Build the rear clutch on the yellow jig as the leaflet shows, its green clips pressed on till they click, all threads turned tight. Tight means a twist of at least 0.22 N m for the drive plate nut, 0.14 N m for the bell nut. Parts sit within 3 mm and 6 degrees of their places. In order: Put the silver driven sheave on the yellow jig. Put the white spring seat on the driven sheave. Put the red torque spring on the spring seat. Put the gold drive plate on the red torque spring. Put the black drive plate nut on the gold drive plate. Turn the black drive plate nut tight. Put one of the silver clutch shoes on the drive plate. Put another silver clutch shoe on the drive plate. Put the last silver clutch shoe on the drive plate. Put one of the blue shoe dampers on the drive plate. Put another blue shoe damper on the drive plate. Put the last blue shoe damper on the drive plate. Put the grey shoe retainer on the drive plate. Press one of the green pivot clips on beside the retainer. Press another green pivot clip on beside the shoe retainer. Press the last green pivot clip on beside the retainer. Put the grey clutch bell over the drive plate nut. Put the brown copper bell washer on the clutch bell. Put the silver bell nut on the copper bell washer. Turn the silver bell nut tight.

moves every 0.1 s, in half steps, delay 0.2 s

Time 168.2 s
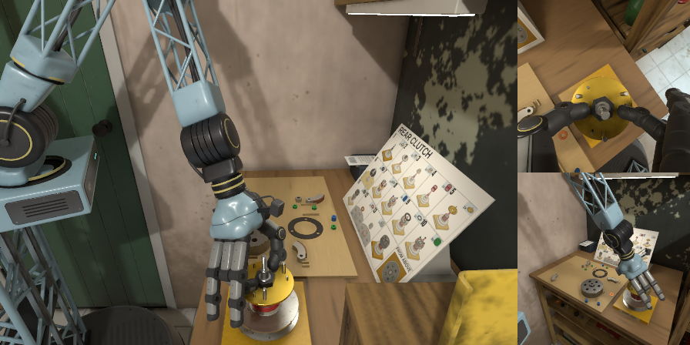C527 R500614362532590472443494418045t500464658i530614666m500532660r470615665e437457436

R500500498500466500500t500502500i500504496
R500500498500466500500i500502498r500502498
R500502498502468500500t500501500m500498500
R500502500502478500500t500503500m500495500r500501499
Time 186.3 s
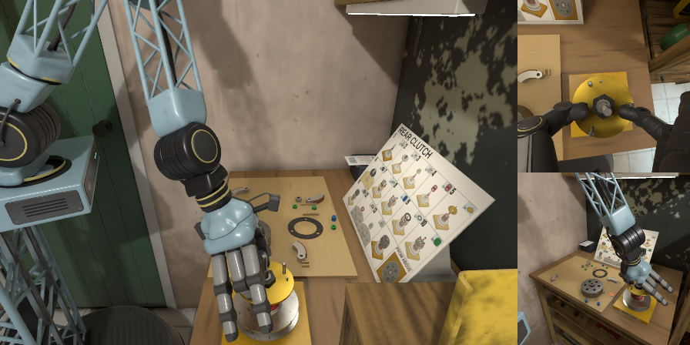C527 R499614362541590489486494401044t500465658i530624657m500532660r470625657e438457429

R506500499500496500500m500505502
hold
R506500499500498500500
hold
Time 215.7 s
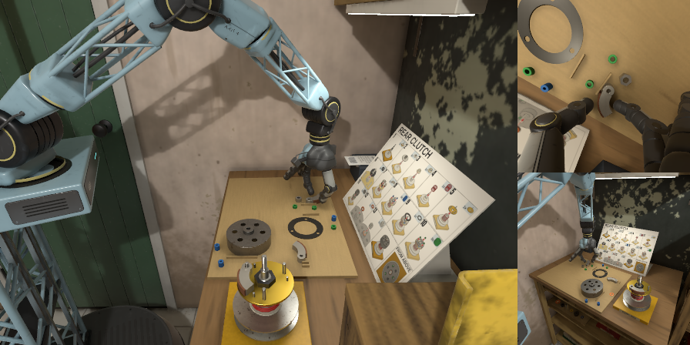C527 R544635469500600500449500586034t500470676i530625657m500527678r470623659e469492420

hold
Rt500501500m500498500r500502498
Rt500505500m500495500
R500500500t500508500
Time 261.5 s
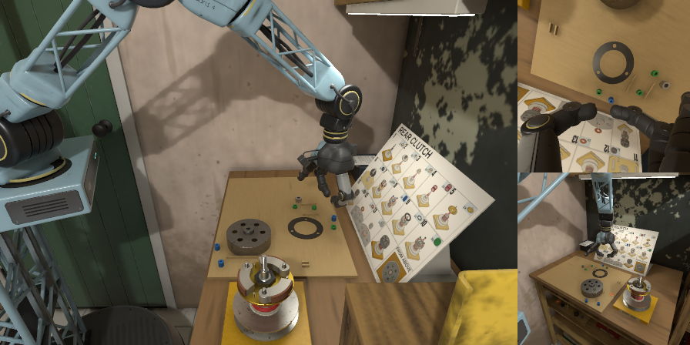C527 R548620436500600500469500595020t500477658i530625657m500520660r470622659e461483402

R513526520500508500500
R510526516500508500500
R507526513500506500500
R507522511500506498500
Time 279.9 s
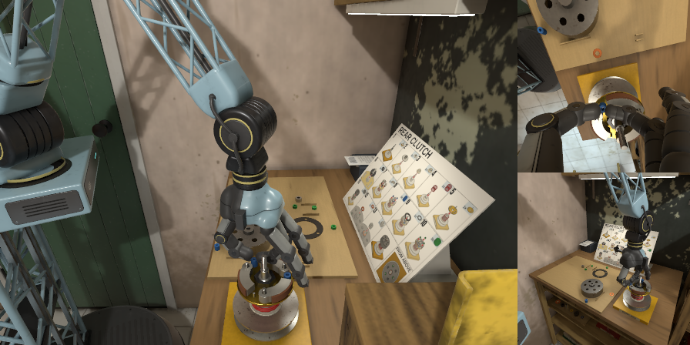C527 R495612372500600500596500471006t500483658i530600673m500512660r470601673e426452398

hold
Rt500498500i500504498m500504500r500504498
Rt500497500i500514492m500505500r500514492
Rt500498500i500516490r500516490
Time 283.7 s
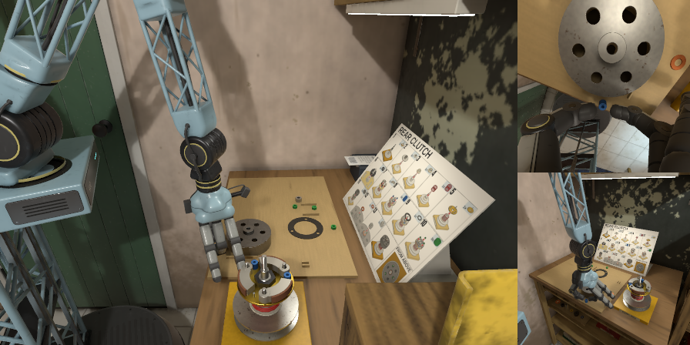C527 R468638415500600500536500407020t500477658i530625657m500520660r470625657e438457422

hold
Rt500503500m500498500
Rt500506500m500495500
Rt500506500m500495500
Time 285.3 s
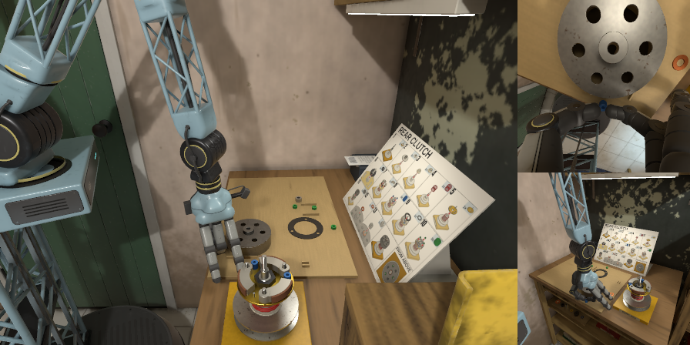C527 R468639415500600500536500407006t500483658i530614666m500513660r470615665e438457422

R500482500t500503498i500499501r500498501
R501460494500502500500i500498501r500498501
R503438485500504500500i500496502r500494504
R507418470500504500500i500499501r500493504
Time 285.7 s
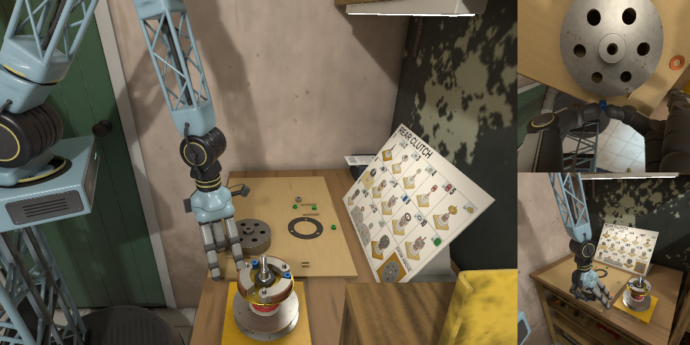C527 R468633414500600500536500407006t500483658i530610669m500512660r470612667e435455423

R513406456500504500500r500494504
R518402443500506500500i500506496r500496502
R521406432500506500500r500496502e425462478
R526414422500506500500
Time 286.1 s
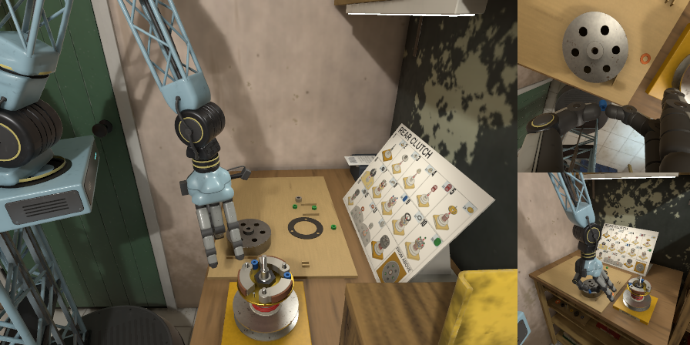C527 R471617406501600500533500405006t500484658i530609670m500512660r470605671e418445422

R532424413500506502500r500496502
R536436406500506502500
R543448400498506500500
R544462396498506500500
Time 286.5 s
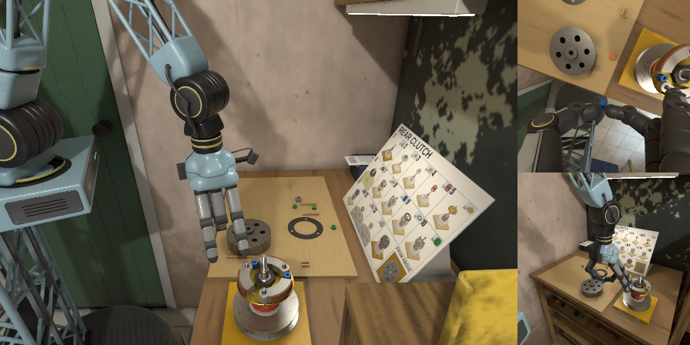C527 R477601390500600501529500404006t500484658i530609670m500512660r470601674e409441417

R548476395500506500500
R552490394500504500500
R554504395500504500500
R547520409498504500500
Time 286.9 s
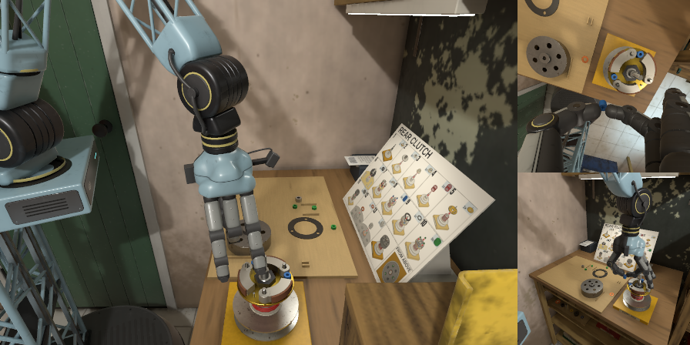C527 R486595368500600501525501403006t500484658i530609670m500512660r470600674e415444410

R539536428498504498500
R524546454498504498500
R511550477
R503542495
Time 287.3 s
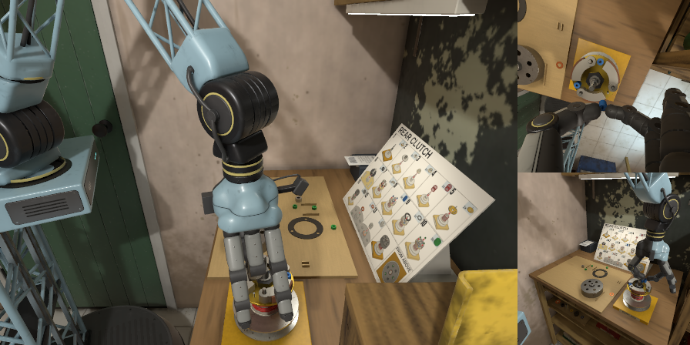C527 R494601353500600500522500402006t500484658i530609670m500512660r470600674e427451402

R498526502
R498512502
hold
hold
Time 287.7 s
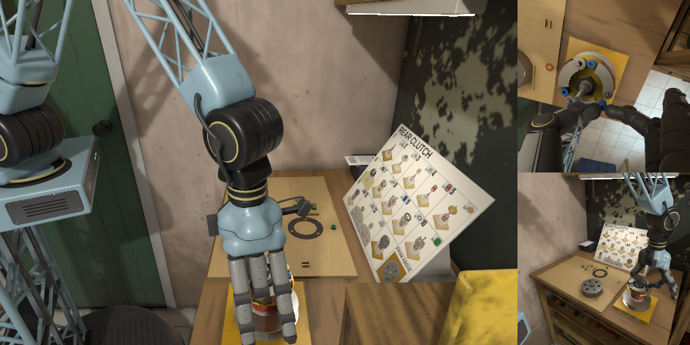C527 R495607352500600500522500402006t500484658i530609670m500512660r470600674e430454401

hold
hold
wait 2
R498500500
R496500501
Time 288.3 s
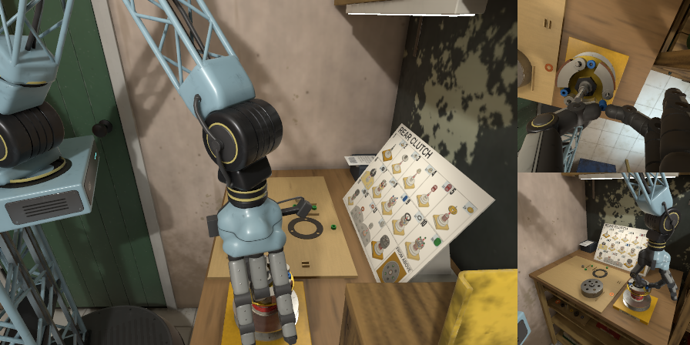C527 R495608352500600500522500402006t500484658i530609670m500512660r470600674e430454401

R494502501
hold
R498504500
R498508500
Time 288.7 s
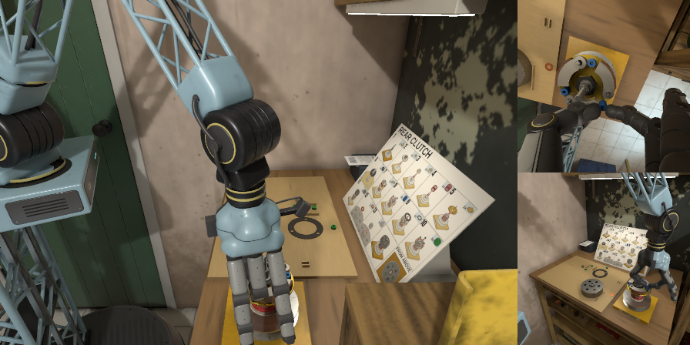C527 R494608352500600500522500402006t500484658i530609670m500512660r470600674e430454401

R498512500
R500512500
R500510500
R500510500
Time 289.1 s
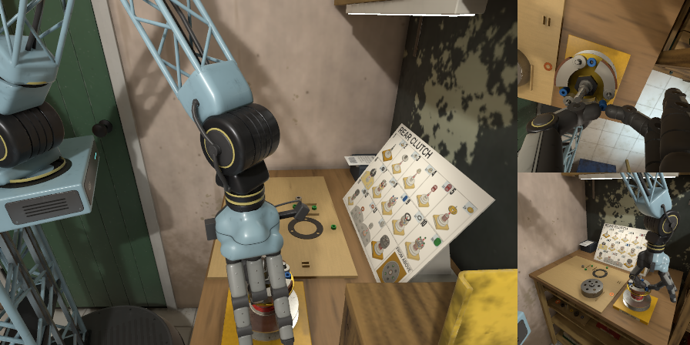C527 R494610352500600500522500402006t500484658i530609670m500512660r470600674e431455400

R500510500
R500510500
hold
hold
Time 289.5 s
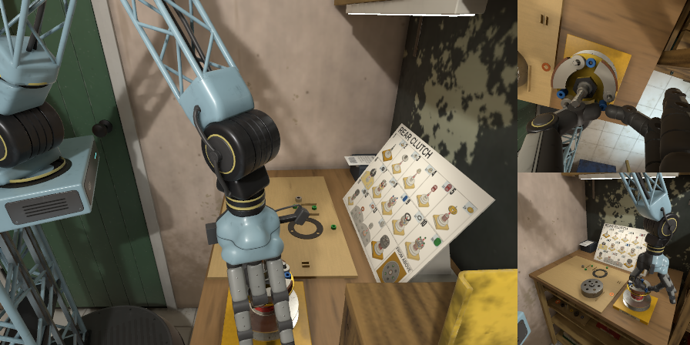C527 R494612352500600500522500402006t500484658i530609670m500512660r470600674e432456400

R500500500
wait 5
Rt500502499i500501499m500496498
Rt500501500m500499500
Rt500499500i500501500m500501500
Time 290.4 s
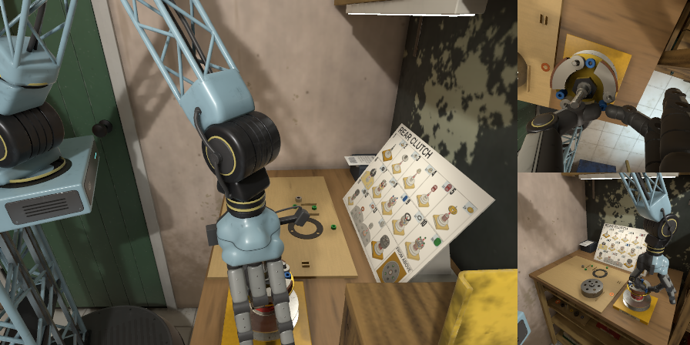C527 R494612352500600500522500402006t500484658i530609670m500512660r470600674e433456400

hold
Rt500498500m500502500
Rt500498500m500502500
Rt500496500m500504500
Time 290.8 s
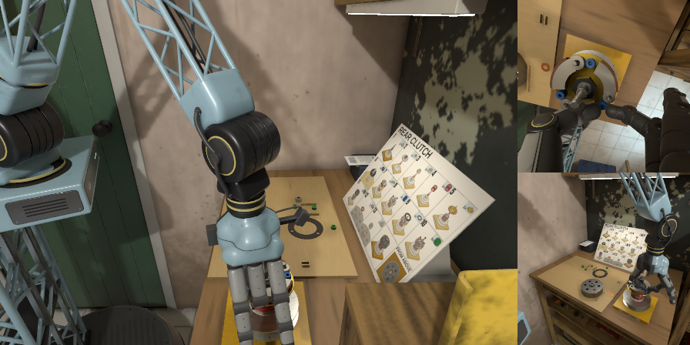C527 R494612352500600500522500402007t500483658i530608670m500513660r470600674e433456400

Rt500495500m500503500
hold
R500498500t500498500
R500496500t500501500
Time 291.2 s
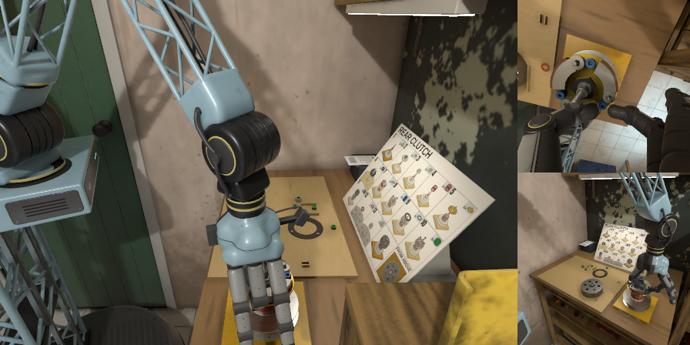C527 R494612352500600500522500402015t500479657i530609670m500517661r470600674e433456400

R498496500i500504498m500501500r500507496
R496498499i500510493r500515491
R495500497i500512491r500518489
R495500497i500510492r500515489
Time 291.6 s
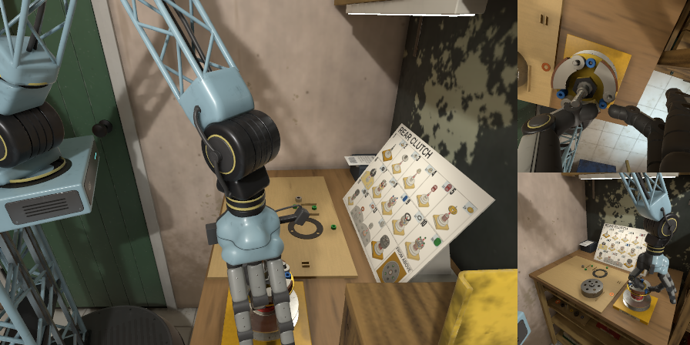C527 R494611352500600500522500402015t500479657i530615665m500518661r470610668e432455400

R496500499i500507494m500500499r500510492
Rr500506495
R498502500r500504497
R500504500
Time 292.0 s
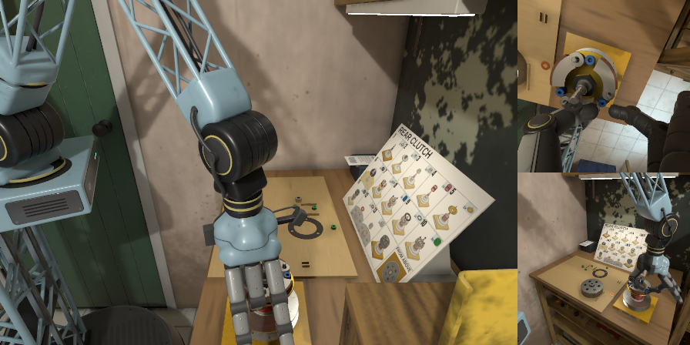C527 R493611352500600500522500402015t500480657i530624658m500518660r470623658e432455399

Ri500501499
R500502500
Rr500501499
Rt500501501
Ri500502498
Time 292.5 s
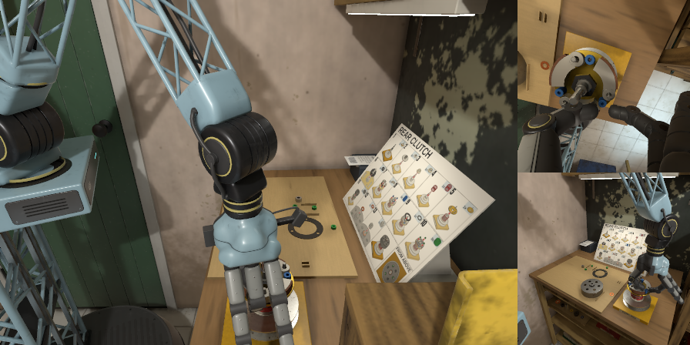C527 R493612352500600500522500402014t500480658i530623659m500518660r470623659e432455399

Rr500502498
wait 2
R500502498r500503497
R498502498
R497502497
Rt500500501
R498502498
hold
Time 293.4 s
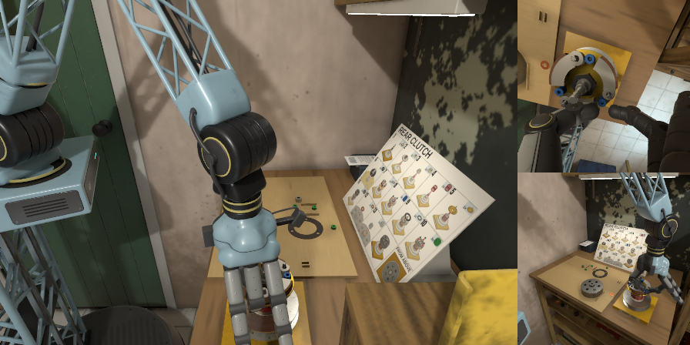C527 R493612352500600500522500402014t500481658i530623659m500518660r470622659e432455399

hold
Rt500499501
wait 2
R500498500
R500492500t500496501m500502500
R500480500t500492501m500505500
R500470500t500491500m500508500
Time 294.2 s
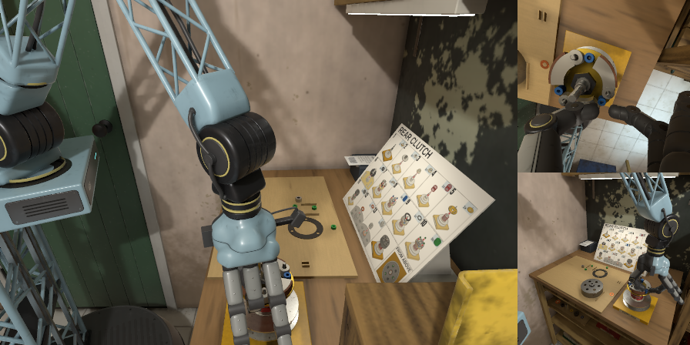C527 R492611352500600500522500402015t500480658i530623659m500518660r470622659e431455399

R499462504t500490500m500510500
R500464510500498500500t500490499m500511500
R501472520t500489503m500512504
R500482527t500488509m500512509
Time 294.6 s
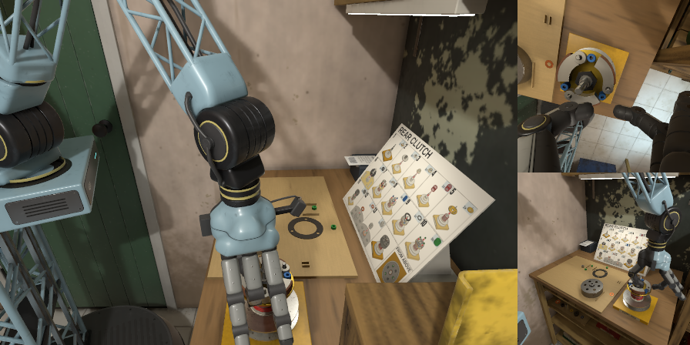C527 R492605352500600500522500402036t500469658i530623659m500529660r470622659e427452402

R498490529t500489512m500511513
R500496529t500488514m500511513
R500500529t500489510m500510509
R501502531
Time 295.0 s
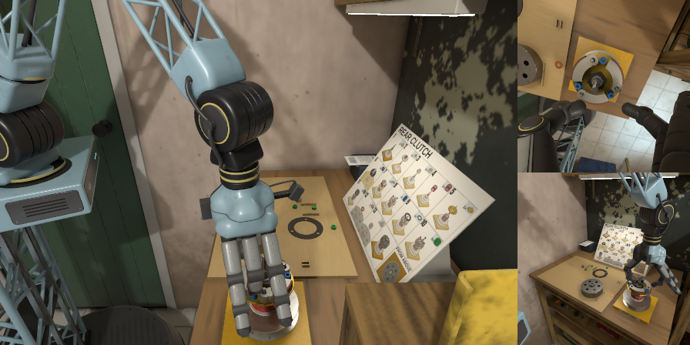C527 R492602358500600500523500403066t500455670i530623659m500544674r470622659e425450405

R499500531
R498500529t500499500
R500500529
R500502529
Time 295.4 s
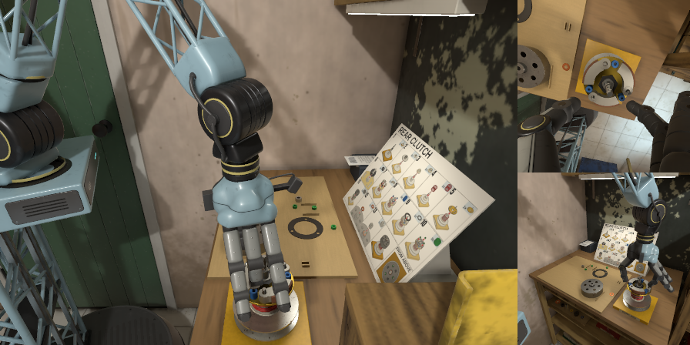C527 R492602364500600500523499403081t500447677i530623659m500551678r470622659e424449408

R498500529
R498502529
R501504524
R502506518
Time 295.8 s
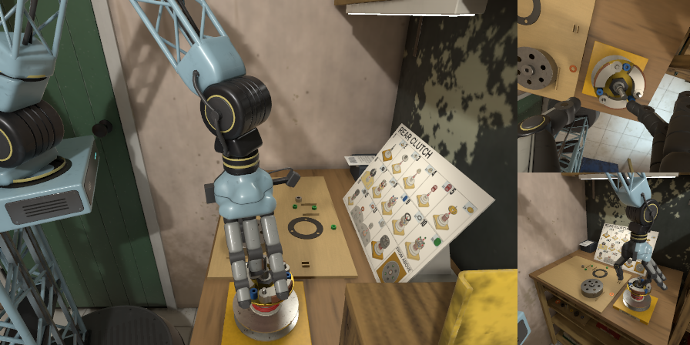C527 R492603370500600500523500403080t500447676i530623659m500551678r470622659e424448410

R500506508
hold
hold
hold
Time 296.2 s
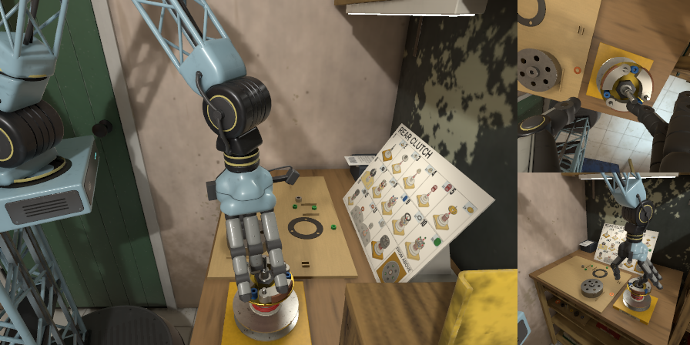C527 R492604372500600500523500403080t500447676i530623659m500551678r470622659e424448411

R500500502
R501504504
R501508504
R501510504
R500510502
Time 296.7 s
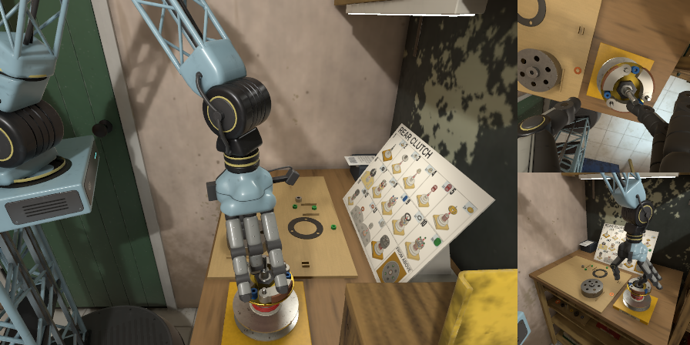C527 R492604372500600500523500403080t500447676i530623659m500551678r470622659e424449411

R498510502
R498510500
R500510500
R500508500
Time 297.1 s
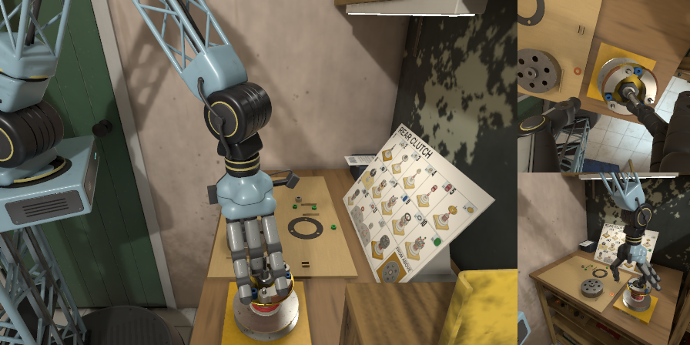C527 R492606373500600500523500403080t500447676i530623659m500551678r470622659e426449411

hold
R500500500
hold
hold
hold
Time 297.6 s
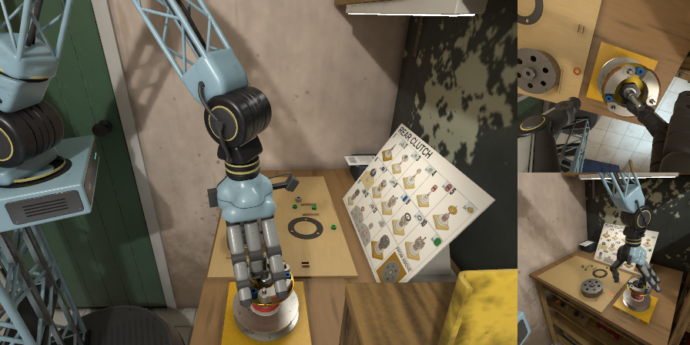C527 R492608373500600500523500403080t500447676i530623659m500551678r470622659e427450411

R498500498
hold
R496500499
hold
R498500498
hold
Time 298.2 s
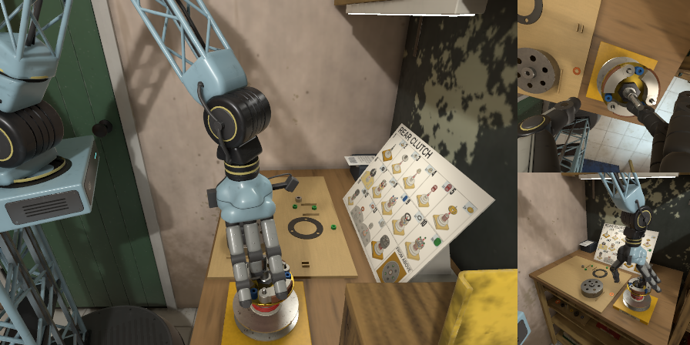C527 R492608373500600500523500403080t500447676i530623659m500551678r470622659e426450411

hold
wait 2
R498498500
R498498498
R496500499
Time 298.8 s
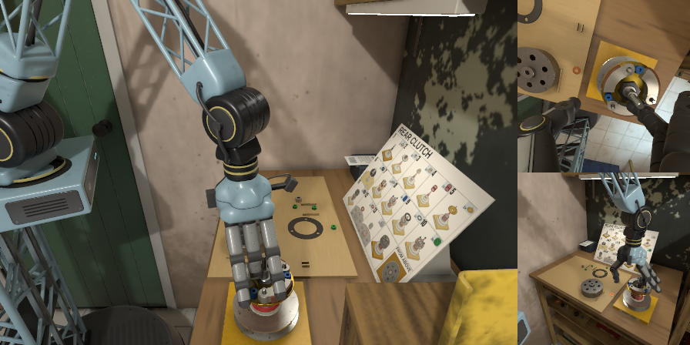C527 R492608372500600500523500403080t500447676i530623659m500551678r470622659e426450411

hold
R498500498
hold
hold
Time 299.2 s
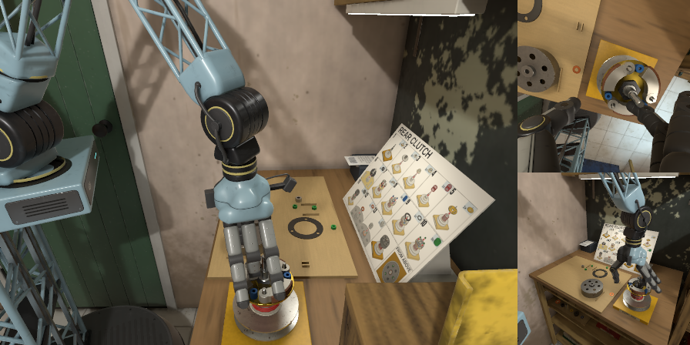C527 R491608372500600500523500403080t500447676i530623659m500551678r470622659e426450411

hold
hold
R500490502
R504480499
R511476495
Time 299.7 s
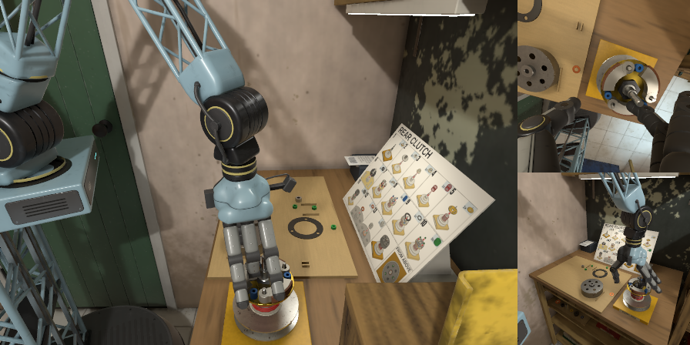C527 R491607372500600500523500403080t500447676i530623659m500551678r470622659e425449411

R520480487
R531488483
R541494481
R546500496
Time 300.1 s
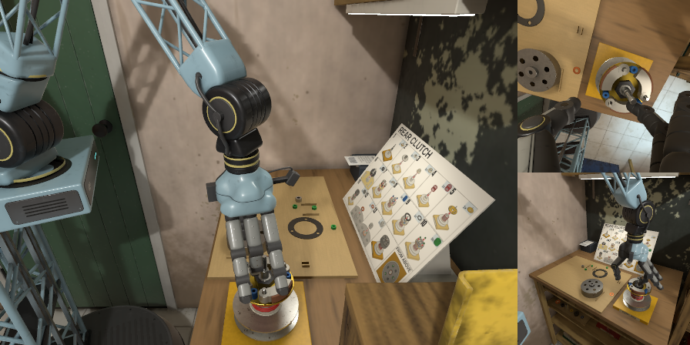C527 R494603371500600500523500403080t500447676i530623659m500551678r470622659e425449411

R550502511
R547502528
R546502533
R544504531
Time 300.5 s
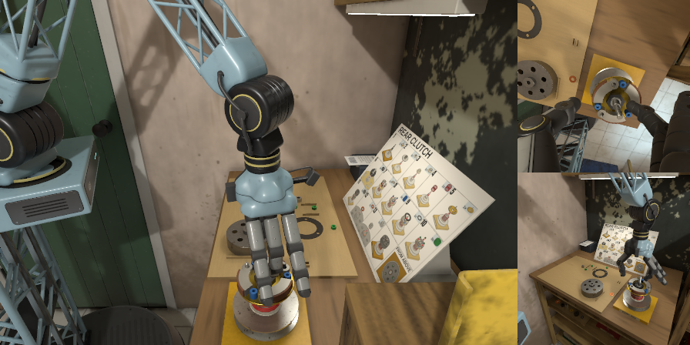C527 R503603370500600500523500403080t500447676i530623659m500551678r470622659e431453411

R537510529
R523518519
R510522508
R500524500
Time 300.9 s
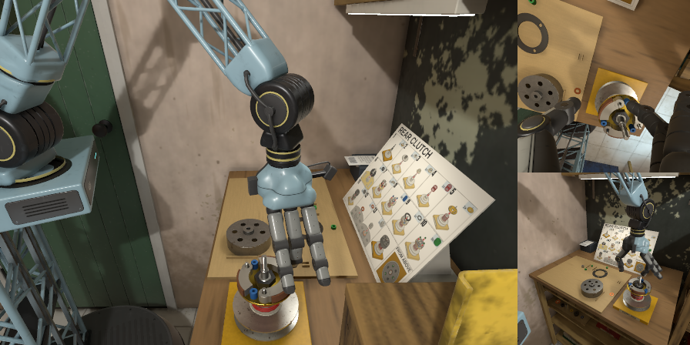C527 R511605377500600499523500403080t500447676i530623659m500551678r470622659e436456414

R500522500
R500516500
R500512500
hold
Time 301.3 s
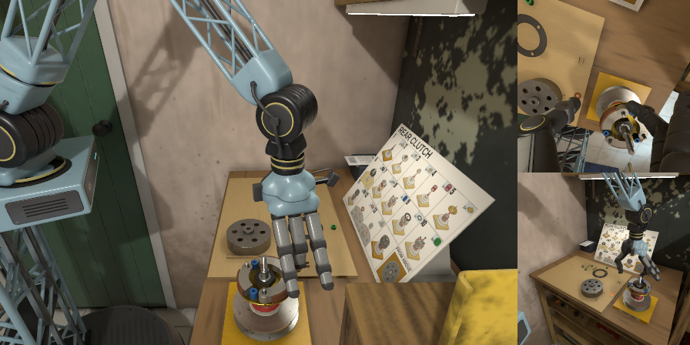C527 R512609377500600500523500403080t500447676i530623659m500551678r470622659e438458413

hold
hold
hold
hold
hold
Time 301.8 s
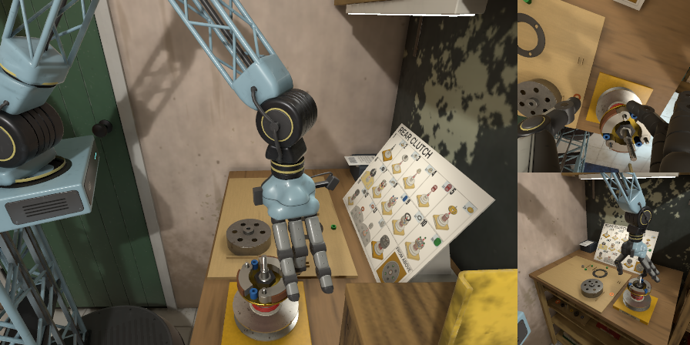C527 R512610377500600500523500403080t500447676i530623659m500551678r470622659e439458413

hold
R496500501
R494502501
R493502504
R495500503
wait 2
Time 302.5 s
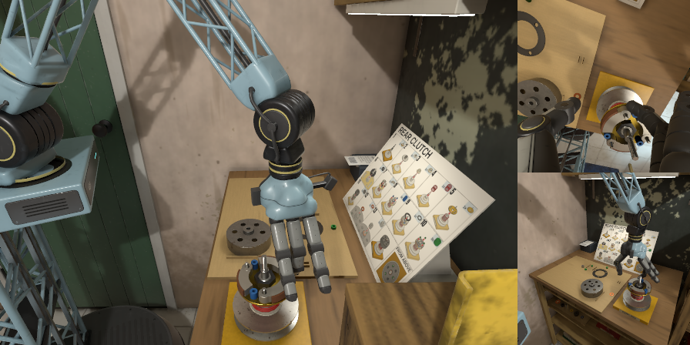C527 R511611378500600500523499403080t500447676i530623659m500551678r470622659e438458413

Rm500499500
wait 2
R496500501
R494500501
R493500504m500498500
R493500504
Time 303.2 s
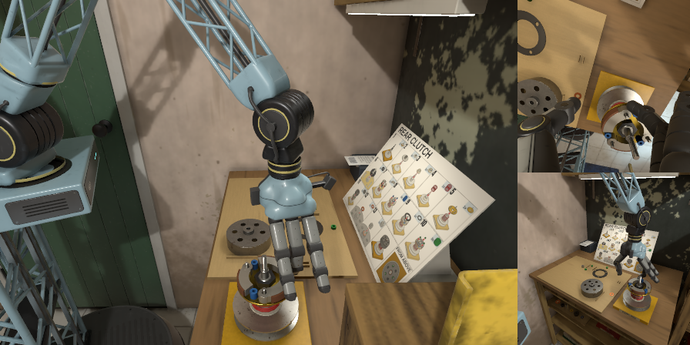C527 R510610378500600500523499403081t500447676i530623659m500552678r470622659e438457413

hold
Rm500496500
Rm500495500
hold
Rm500494500
hold
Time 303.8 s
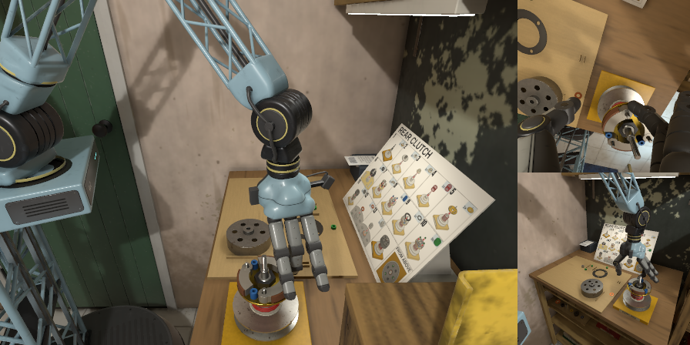C527 R510610378501600499524499403082t500447676i530623659m500553678r470622659e437457414

hold
R502500498m500493500
R509500494t500497500m500496500
R512502489500496500500t500493500m500501500
R514502489500490500500t500490500m500508500
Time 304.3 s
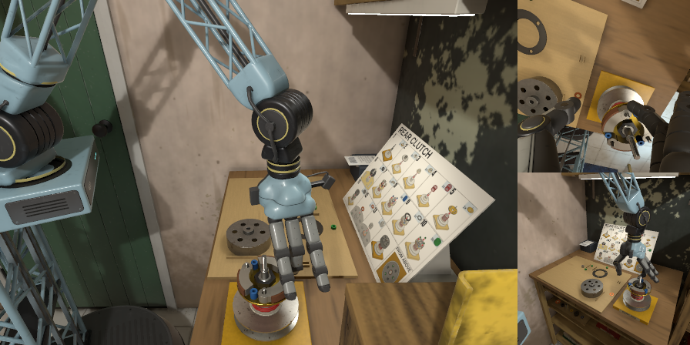C527 R511610377500600500523499403080t500447676i530623659m500550678r470622659e438458413

R513504485500486500500t500489500m500514500
R511506485500484500500t500488500m500515500
R506508482500482500500t500488500m500514500
R504508481500480500500t500489500m500511500
